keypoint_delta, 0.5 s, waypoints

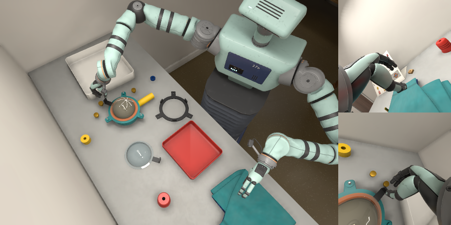R -316 859 562, 16 98 -10, -95 18 24, 20, tips 13 23 104, 18 55 105, 3 56 105. L 281 811 128, -33 83 -44, 50 55 67, 50, tips 13 -8 104, 18 -70 106, 3 -71 105. Base. Camera 979, 1 88 48, 100 -1 0

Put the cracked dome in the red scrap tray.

R496512499501500503513500509t500500500 L501500500501502503497497497t500501501i500500500m500500500 B500500500
